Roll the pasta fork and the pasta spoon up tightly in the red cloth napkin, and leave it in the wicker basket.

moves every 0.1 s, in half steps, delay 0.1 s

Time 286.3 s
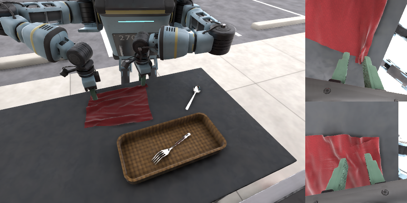C546 R434629380500600500463500593034e364553405 L490628406497600508464492593027e567567402

R522492406500502500500e547492467 L526496382494502498500e508492503
R523494404498504499500 L526496382492502497504e500496500
R521496412 L525498386492502497500e492498497
R518496420 L525498392492502497500e487498496
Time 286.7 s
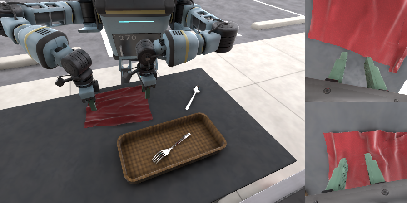C546 R439627361500600500465500594034e373552398 L495627381499600504465496594034e569565402

R515496435499502502500 L520500414e485498495
R511498453 L514500437496500499500
R506498475 L507500466496500499500
R501500492498500499500
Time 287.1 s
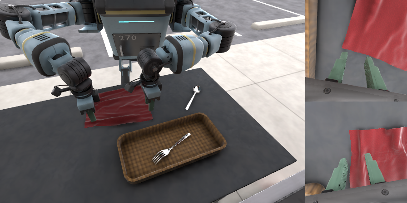C546 R442626348499600501466499594034e383553393 L500627363500600501466499594034e566565401

hold
hold
R485520506498510499500 L491522495498510499500
R473540510498518499500 L484544492498518499500
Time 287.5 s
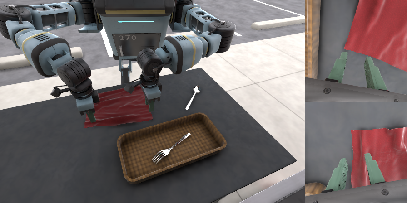C546 R441627349500600499468501595034e381554394 L499629363500600499468501595034e565566401

R469552511498518499500 L481554494498518499500
R476550509498514499500 L487550494498514499500
R485544506500510500500 L493544496500510500500
R493534502 L498534499
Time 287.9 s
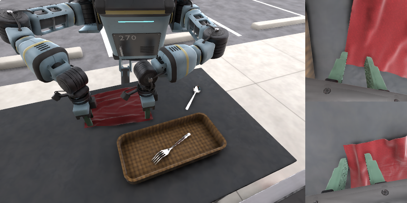C546 R436637350500600499478501598034e378558395 L496638362501600499478501598034e562570400

R497518501 L500518500
R499506502 L500506500
R500506500500500500500
L500508500498500499500
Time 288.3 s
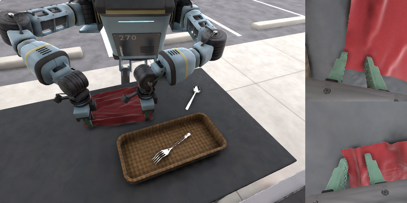C546 R436639350500600499479501598034e378560395 L496641362501600499479501598033e561573400

hold
hold
R500506500500500500492 L500506500502500501493
R500506500502498501490 L500506500502498501490
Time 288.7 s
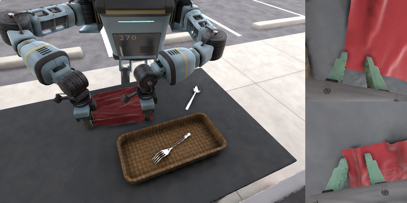C546 R436639350500600499479501598034e378560395 L496641362501600499480501598031e561573400

L501506498502498501493
R500506500504498501490 L501506498502498501490
R500506500504498501490 L500506500504498501500
R500506500504498501493 L499506502504498501493
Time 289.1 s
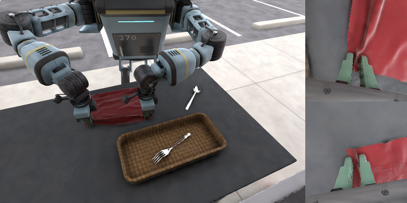C546 R436639350500600501478499598014e378560394 L496641362500600501478499598014e561573400

R499506502502498501493 L499506502502498501493
L502506501498498499500e502494501
R497506501498500499495 L502506501496498499495
R498504499498498499500
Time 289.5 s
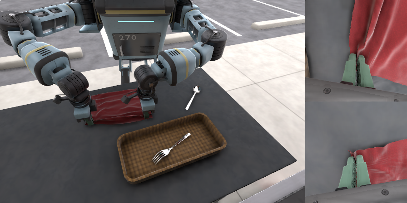C546 R436639350500600500477500597002e378560394 L496641362500600500477500597002e561572400

R498502499 L500502500
R500500500 L500500500
L500500500502498501500
hold
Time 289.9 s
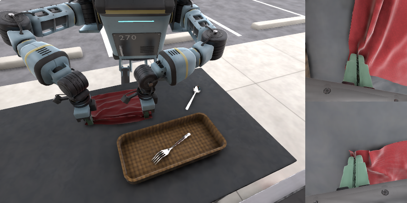C546 R436639350500600500477500597002e378560395 L496641362500600500477500597002e561572400

hold
R497474508 L499472510
R497446516 L497444522
R498430520500498500500 L496428526
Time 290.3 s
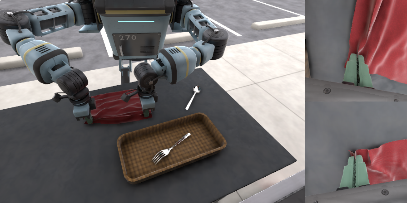C546 R436636351500600500477500597002e377559395 L495637363499600500476500597002e562571400

R497432522e484462516 L495428528501498498500e504482499
R497430522502498501500e484462516 L494428532e509454503
R496430526502498501500e481466519 L495430534500498500500
R496428530500498500500e478466522 L494426538500498500500
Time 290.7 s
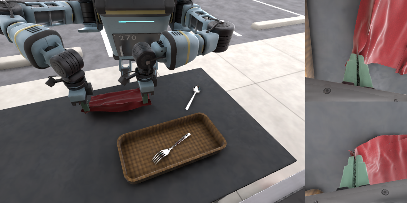C546 R435621356500600500475500597002e373551398 L494622369500600500475500597002e564564401

R494432536500498500500e480466523 L493430546502496501500
R494430538500498500500 L491428547
R493430540502496501500 L490430549
R493428540 L489430551500498500500
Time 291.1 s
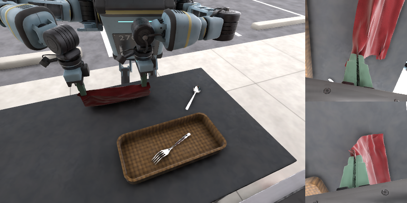C546 R433604365500600500473500596002e368542405 L492604380500600500473500596002e566552402

R494430542 L491430552500496500500
R494432542500498500500 L491432552e499454510
R494432542500496500500 L491434552503496499500
R492436544 L491436554
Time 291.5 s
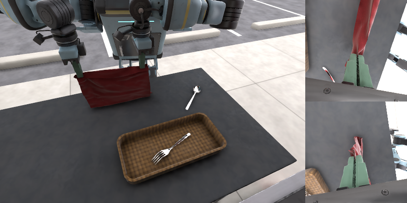C546 R432590373500600499471500596002e365538409 L491591390500600500471500596002e566546404

R493438546502496501500 L490440556500498500500
R493442546 L489444558500496500500
R493444548500496500500e487490519 L489448558
R493446548500496500500e488494517 L489450558500496500500
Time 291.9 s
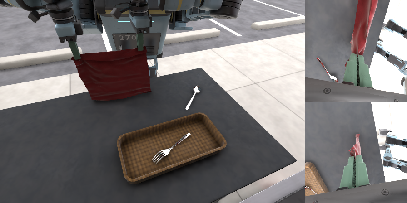C546 R431577383500600500469500595002e362533414 L489578402500600500469500595002e565537406

R493448548 L490452556
R494452544502496501500 L491454552502498501500e487462515
R496458539 L491460546502498501500e489464515
R496476524 L495478528
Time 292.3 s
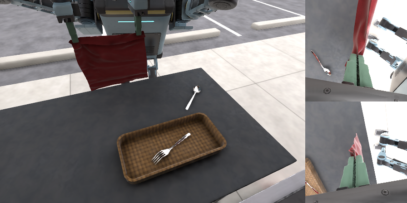C546 R429566393499600500466500594002e359531418 L487568414500600500467500594002e562529409

L497494509
hold
L501500498
hold
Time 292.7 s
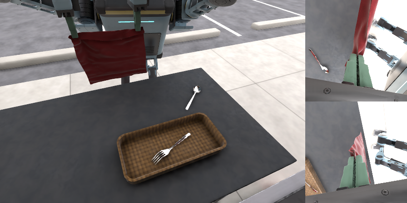C546 R429564395499600500466500594002e359530419 L486566416500600500466500594002e561526410

hold
hold
hold
hold
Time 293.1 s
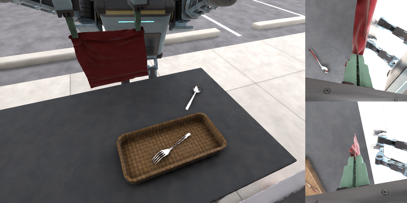C546 R429565395499600500466500594002e359530419 L486566416500600500466500594002e561526410

hold
hold
hold
hold
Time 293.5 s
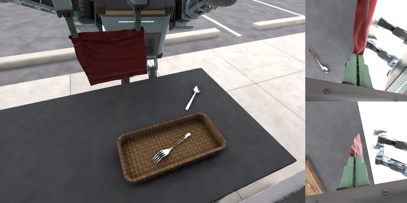C546 R429565395499600500466500594002e359530419 L486566416500600500466500594002e561526410

hold
hold
hold
hold
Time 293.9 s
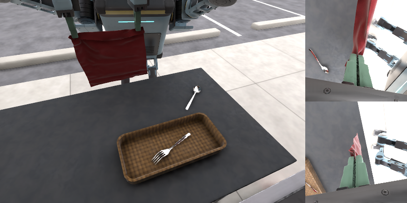C546 R429565395499600500466500594002e359530419 L486566416500600500466500594002e561526410

hold
hold
hold
hold
